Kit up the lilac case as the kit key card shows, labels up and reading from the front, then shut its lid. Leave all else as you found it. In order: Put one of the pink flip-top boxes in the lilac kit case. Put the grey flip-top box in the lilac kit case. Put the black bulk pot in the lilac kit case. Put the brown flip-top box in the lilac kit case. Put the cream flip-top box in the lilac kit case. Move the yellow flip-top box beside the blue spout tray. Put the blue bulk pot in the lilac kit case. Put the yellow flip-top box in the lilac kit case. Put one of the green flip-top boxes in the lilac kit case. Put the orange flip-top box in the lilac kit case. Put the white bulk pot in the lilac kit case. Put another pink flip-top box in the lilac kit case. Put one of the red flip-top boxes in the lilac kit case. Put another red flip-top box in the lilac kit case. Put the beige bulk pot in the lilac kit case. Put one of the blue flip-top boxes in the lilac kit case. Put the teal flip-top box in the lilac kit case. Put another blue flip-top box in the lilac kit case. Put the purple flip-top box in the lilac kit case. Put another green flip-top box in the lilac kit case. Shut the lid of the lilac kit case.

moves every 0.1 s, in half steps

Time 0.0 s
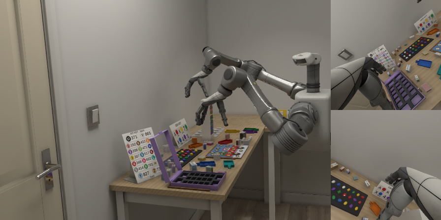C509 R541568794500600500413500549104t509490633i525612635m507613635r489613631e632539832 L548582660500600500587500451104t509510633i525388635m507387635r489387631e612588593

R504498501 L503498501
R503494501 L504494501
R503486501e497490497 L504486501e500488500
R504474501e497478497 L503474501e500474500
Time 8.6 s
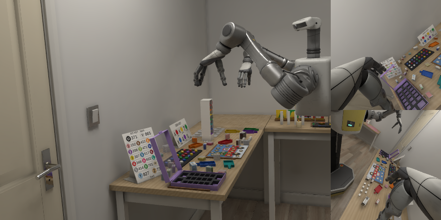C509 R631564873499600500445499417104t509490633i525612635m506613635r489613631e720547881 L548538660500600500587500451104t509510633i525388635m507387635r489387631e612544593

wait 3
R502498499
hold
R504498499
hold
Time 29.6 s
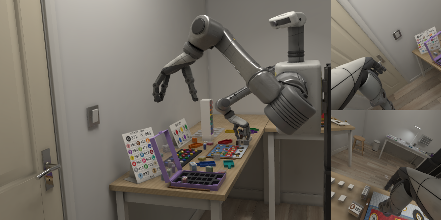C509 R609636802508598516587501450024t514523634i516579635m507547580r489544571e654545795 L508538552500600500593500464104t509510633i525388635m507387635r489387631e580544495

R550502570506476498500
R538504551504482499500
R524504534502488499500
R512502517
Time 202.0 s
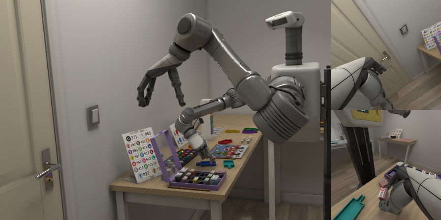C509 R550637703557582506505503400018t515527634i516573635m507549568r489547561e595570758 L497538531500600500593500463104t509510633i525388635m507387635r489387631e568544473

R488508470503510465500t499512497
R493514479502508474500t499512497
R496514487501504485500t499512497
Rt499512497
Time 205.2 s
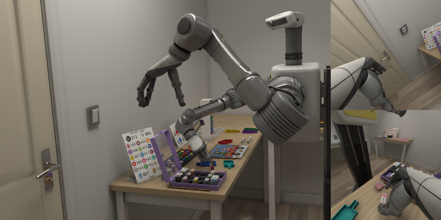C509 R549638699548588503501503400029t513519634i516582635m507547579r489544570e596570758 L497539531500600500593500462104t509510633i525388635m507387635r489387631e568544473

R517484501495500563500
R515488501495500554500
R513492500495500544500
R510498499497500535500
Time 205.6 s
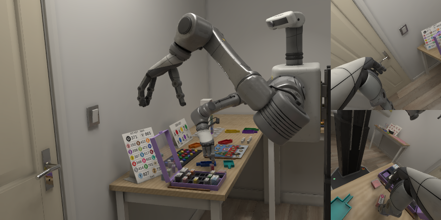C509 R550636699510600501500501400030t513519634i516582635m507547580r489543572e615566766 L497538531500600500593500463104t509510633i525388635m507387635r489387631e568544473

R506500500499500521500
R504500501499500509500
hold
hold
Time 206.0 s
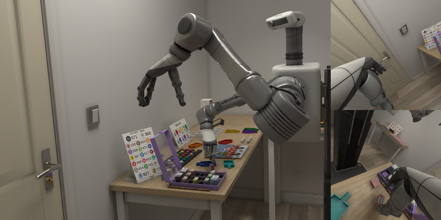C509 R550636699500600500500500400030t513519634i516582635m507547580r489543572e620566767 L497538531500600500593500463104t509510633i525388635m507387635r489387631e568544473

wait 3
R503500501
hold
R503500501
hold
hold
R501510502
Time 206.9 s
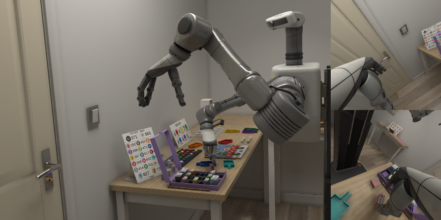C509 R550636699500600500500500400030t513519634i516582635m507547580r489543572e620567767 L497538531500600500593500463104t509510633i525388635m507387635r489387631e568544473

R497522503
R497528503
R498526501
R502520499
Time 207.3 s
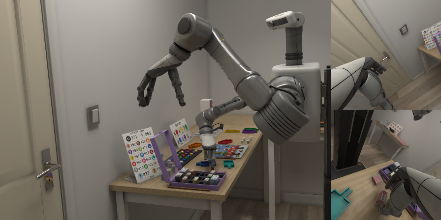C509 R549642700500600500500500400030t513519634i516582635m507547580r489543572e619570766 L497538531500600500593500463104t509510633i525388635m507387635r489387631e568544473

R503512501
R503506501
hold
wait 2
Rt500503500i500497500
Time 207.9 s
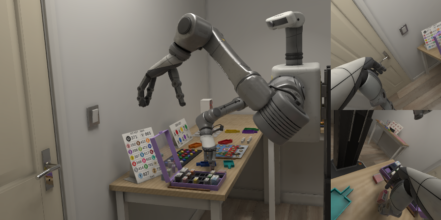C509 R549644700500600500500500400030t513519634i516582635m507547580r489543572e619571766 L497538531500600500593500463104t509510633i525388635m507387635r489387631e568544473

Rt501507500i500493500
Rt501505500i501496500
Rt500504500i500496500
Rt501503500i500496500
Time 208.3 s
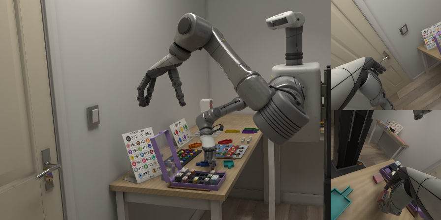C509 R549644700500600500500500400021t514525634i516577635m507547580r489543572e619571766 L497538531500600500593500463104t509510633i525388635m507387635r489387631e568544473

hold
Rt500501500i500499500
Rt500504499i500496499m500500499r500500499
Rt501509498i501491498m500500497r500500497
Rt501512497i502488497m500500496
R503494501t501511498r500500497
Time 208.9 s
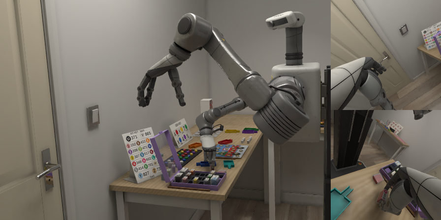C509 R549644700500600500500500400017t515528634i517574635m507547577r489543569e619571766 L497538531500600500593500463104t509510633i525388635m507387635r489387631e568544473

R503486501t500511498i501488498m500500497r500500497
R502476499t501511498m500500497r500500497e497482505
R502466499t501512498m500500497r500500497
R503468501t500512497i501489497m500500497r500500497
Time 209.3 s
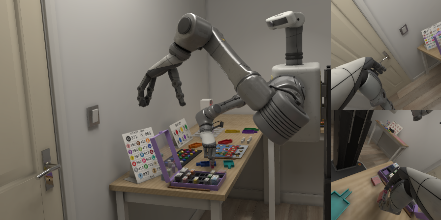C509 R549638700500600500500500400017t515527634i516574635m507547573r489543565e619568767 L497538531500600500593500463104t509510633i525388635m507387635r489387631e568544473

Rt501512497m500500497r500501497
Rt500510497i501490497m500500497r500501497
Rt501511498m500500497
Rt501511498i502489498m500501497r500501498
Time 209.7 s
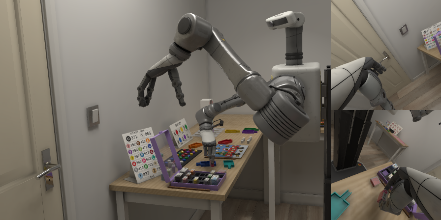C509 R549637700500600500500500400017t515527634i516574635m507547570r489544562e619567767 L497538531500600500593500463104t509510633i525388635m507387635r489387631e568544473

R496490489501504497500t501512498
R484474470504510494500t501512497m500502499r500502499
R472466442508518493500t500511497i501488497
R466470414511526494500t500511497
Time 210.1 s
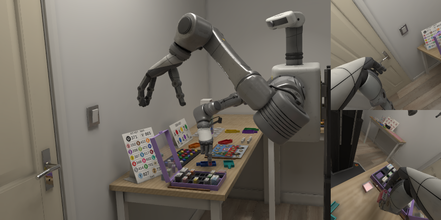C509 R545632691505600504491505401018t515528634i516574635m507549568r489546561e613567766 L497538531500600500593500463104t509510633i525388635m507387635r489387631e568544473

R464476396513530502500t500511498
R470478388514532512500t501511497i502489497
R479484391513530521500t500512497
R487490403513526527500t501512497
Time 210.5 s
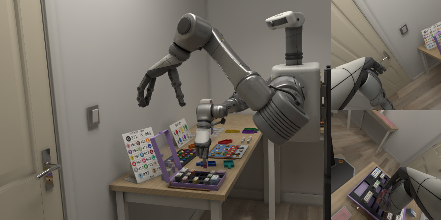C509 R538629669498599515468513406018t515527634i517574635m507549568r489546561e598575757 L497538531500600500593500463104t509510633i525388635m507387635r489387631e568544473

R494502424511520526500t500512497
R499518452507512521500t500511497
R503522476504506511500t500511497
R504512492502502506500t500511498
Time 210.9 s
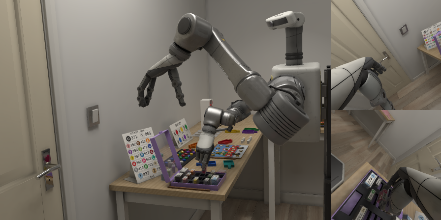C509 R537632659488597520459514410018t515527633i517574635m507549568r489546561e594587749 L497538531500600500593500463104t509510633i525388635m507387635r489387631e568544473

Rt500512498
Rt500512498
Rt501512497
Rt501512497
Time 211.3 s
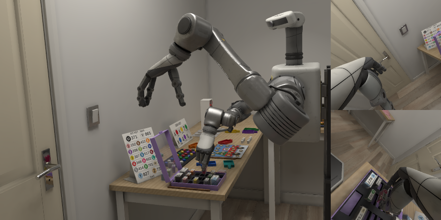C509 R537632659487597521459514410018t515527634i517574635m507549568r489546561e594588748 L497538531500600500593500463104t509510633i525388635m507387635r489387631e568544473

R502500506t501512497
R502506506500502500500t501511497
R503516503t501511497
R504524501t501511497
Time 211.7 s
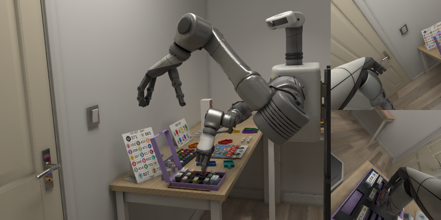C509 R537634660488597521458514410018t515528634i517574635m507549568r489546561e595589748 L497538531500600500593500463104t509510633i525388635m507387635r489387631e568544473

R503524501t501511498
R503520501t501511498
R501514502t501511498
R501510502t501512498
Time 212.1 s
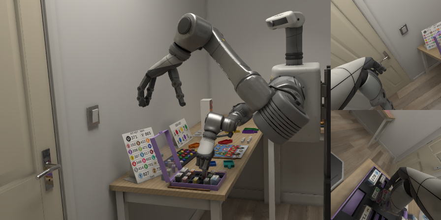C509 R537639660488597521458514410018t515527634i517574635m507549568r489546561e597591748 L497538531500600500593500463104t509510633i525388635m507387635r489387631e568544473

R503508501t501512497
R506504498t501512497
R506500494t501511497
R504500494497500499500t501511497
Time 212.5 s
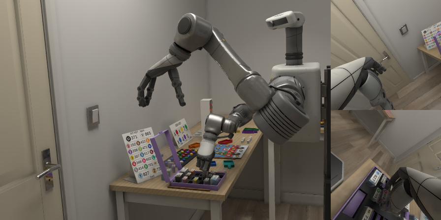C509 R537640659488597521458514410018t515527634i517574635m507549568r489546561e597592747 L497538531500600500593500463104t509510633i525388635m507387635r489387631e568544473

R502502499495500497500t501511498
R499506504489500493500t501512498
R497508509482500489500
R494510515477500487500t501513497
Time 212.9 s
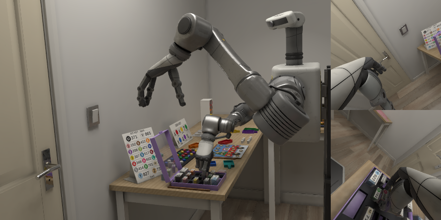C509 R537641660494599511459508409018t515527634i517573635m507549568r489546561e599591749 L497538531500600500593500463104t509510633i525388635m507387635r489387631e568544473

R494512515475500487500
R496508512482500489500
R500502506
R501498504497500499500
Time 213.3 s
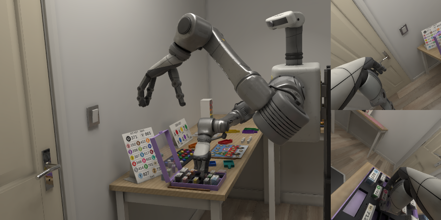C509 R536643662500600501459501409018t515527634i517574635m507549568r489546561e601589752 L497538531500600500593500463104t509510633i525388635m507387635r489387631e568544473

R503498501
hold
Rt500506499i500495499
Rt500499500i500499500
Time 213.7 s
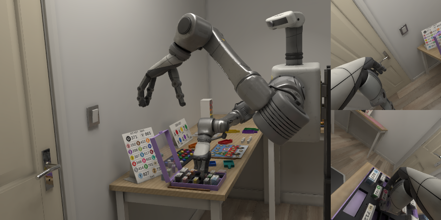C509 R536643662500600500459500409018t515527634i517574635m507549568r489546561e601589752 L497538531500600500593500463104t509510633i525388635m507387635r489387631e568544473

R503496501i500501500
Rt500499500
Ri500501500
Rt500499500i500501500
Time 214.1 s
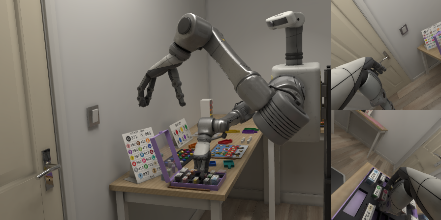C509 R536643662500600500459500409021t514526634i517576635m507549568r489546561e601589752 L497538531500600500593500463104t509510633i525388635m507387635r489387631e568544473

R502492499t500498500i500501500
R502486499t500499500
R503474501t500498500m500499503r500499503
R503462503500498500500i500501500m500499506r500499506
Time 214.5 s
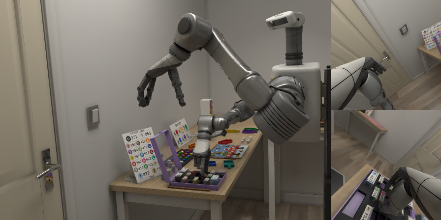C509 R536639662500600500459500409022t514524634i517577635m507548570r489546562e601587752 L497538531500600500593500463104t509510633i525388635m507387635r489387631e568544473

R513462513500484500500m500500506r500497507
R526476527500462500500i500502500m500500507r500498507
R536490541500444500500m500499506
R540498544500438500500m500499505r500500503
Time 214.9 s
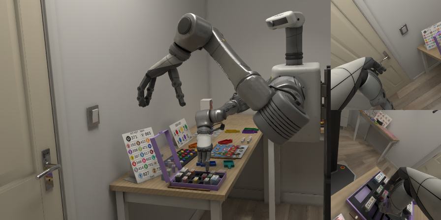C509 R542634668499600501488500401024t514523634i517579635m507547578r490543570e599576757 L497538531500600500593500463104t509510633i525388635m507387635r489387631e568544473

R539500542497436499500
R540502539499434498500
R540504539499434498500i499500500m500500501
R540508537501434497500
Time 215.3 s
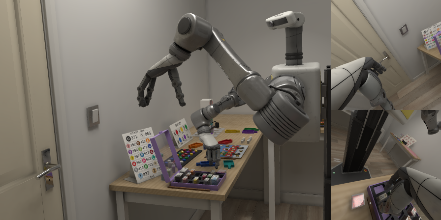C509 R550635676499600499535500406024t514523634i516579635m507547580r489543571e598568760 L497538531500600500593500463104t509510633i525388635m507387635r489387631e568544473

R539510536501436497500
R539512536502436499500
R534512533502440499500
R531512530502446499500
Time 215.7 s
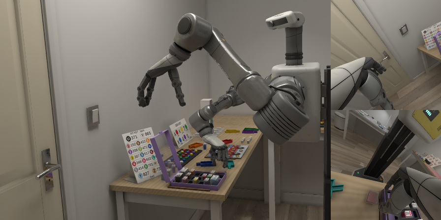C509 R557638683499600500572500431024t514523634i516579635m507547580r489543571e595566759 L497538531500600500593500463104t509510633i525388635m507387635r489387631e568544473

R525514524502458499500
R520516517502468499500
R512512511501480497500
hold
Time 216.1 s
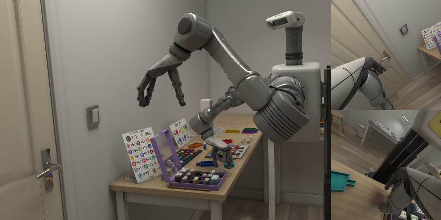C509 R560640686500600500585500447024t514523634i516579635m507547580r489543571e593567757 L497538531500600500593500463104t509510633i525388635m507387635r489387631e568544473

R503500503500498500500
hold
hold
R502512499t499496500i500503500
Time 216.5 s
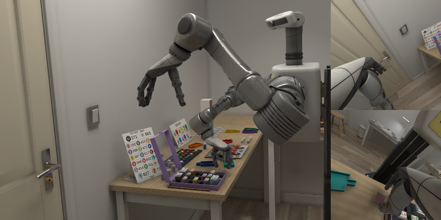C509 R560641686500600500585500447024t514523634i516579635m507547580r489543571e593567757 L497538531500600500593500463104t509510633i525388635m507387635r489387631e568544473

R500524500
R501528502500502500500
R501524502
R503518501
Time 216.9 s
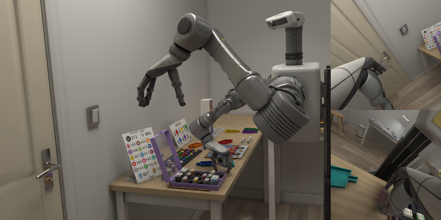C509 R560646686500600500584500446029t513519634i516582635m507547580r489543571e593570756 L497538531500600500593500463104t509510633i525388635m507387635r489387631e568544473

R503512501
R503506501
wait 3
Rt501504500i500497500
Rt501508500i500494500
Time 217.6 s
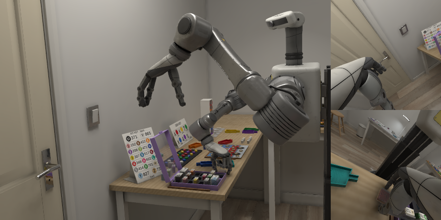C509 R560648686500600500584500446029t513519634i516582635m507547580r489543571e593572756 L497538531500600500593500463104t509510633i525388635m507387635r489387631e568544473

Rt502511500i500490500
Rt500501500i500499500
Rt500505499i501494499m500500498r500500499
Rt500509498i501490498m500500496r500500497
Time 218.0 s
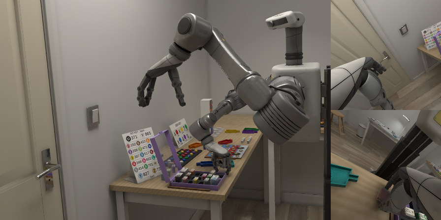C509 R560648686500600500584500446019t515526634i516576635m507547580r489543571e593572756 L497538531500600500593500463104t509510633i525388635m507387635r489387631e568544473

Rt501513497i502487497
Rt501512497m500500497r500500497
R502494499t501513497m500500497r500500497
R502486499t501512498m500500497r500500497
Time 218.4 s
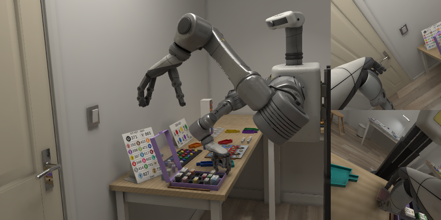C509 R560647686500600500584500446017t515528634i517574635m507547575r490544567e593571756 L497538531500600500593500463104t509510633i525388635m507387635r489387631e568544473

R503476501t501512498m500500497r500500497
R503466501t501512498m500500497r500501497
R503470501t501512497m500500497r500501497
R503484501t501512497m500500497r500501497
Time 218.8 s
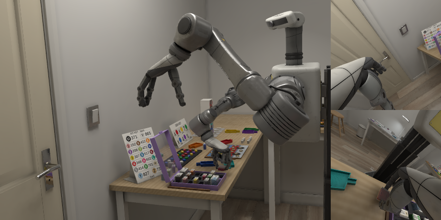C509 R560642686500600500584500446017t515528634i517574635m507547572r489544564e593568757 L497538531500600500593500463104t509510633i525388635m507387635r489387631e568544473

Rt501512497m500500497
hold
Rt501511497m500501498r499502499
R495498510500496500500
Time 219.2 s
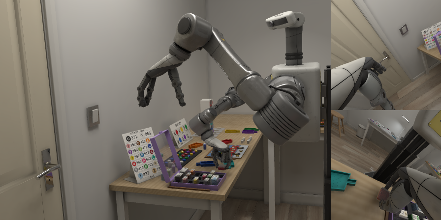C509 R560641686500600500584500446017t515528634i517574635m507548568r489545561e593568757 L497538531500600500593500463104t509510633i525388635m507387635r489387631e568544473

R484496528500492500500
R473496545500488500500
R469498552500486500500
R469498548500486500500
